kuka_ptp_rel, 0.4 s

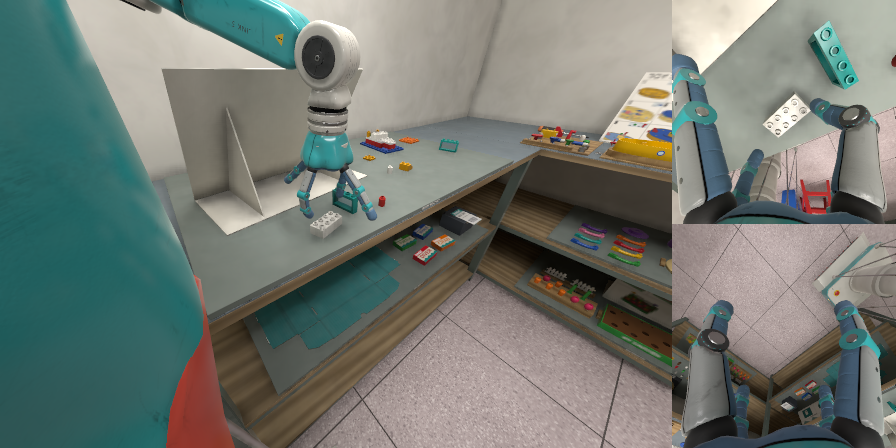R joints 72 73 -47 98 -83 107 133, 456 -360 299, 0 0 -100, 1 100 0, 126, tips 0 -73 123, 72 0 123, 0 72 123, -72 0 123. L joints 58 83 -77 125 -104 73 74, 343 368 74, -1 7 -100, 96 26 1, 75, tips 0 44 123, 96 0 109, 0 -44 123, -96 0 109. Torso joints 464. Base. Head 52 34. Camera 131 69 275, 51 65 -57, 78 -62 0

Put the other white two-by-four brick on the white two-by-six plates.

L: PTP_REL {A1 -3.04, A2 -3.01, A3 -1.39, A4 -2.69, A5 -4.12, A6 -2.25, A7 0.65}
L: GRIP(75.1)
